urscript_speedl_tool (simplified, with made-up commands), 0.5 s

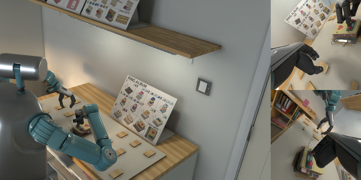R -261 929 1381, -11 97 20, -49 -22 84, 0, tips 21 44 80, 17 48 125, 6 43 74. L -368 913 1549, 0 100 0, -96 0 -29, 34, tips 14 -22 125, 23 -71 126, 7 -72 125. Base. Camera 1005, 3 44 90, 100 -8 0

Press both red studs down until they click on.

right: speedl(in_tool([-0.003, -0.005, -0.048, 0.00, 0.00, 0.00]), a=5)
right: rq_move(255)
right: set_thumb([0.000, 0.000, 0.000])
right: set_index([0.000, 0.000, 0.000])
right: set_middle([0.000, 0.000, 0.000])
left: speedl(in_tool([0.000, 0.000, 0.000, 0.00, 0.00, 0.00]), a=5)
left: rq_move(164)
left: set_thumb([0.000, 0.000, 0.000])
left: set_index([0.000, 0.000, 0.000])
left: set_middle([0.000, 0.000, 0.000])
set_base([0.000, 0.000, 0.000])
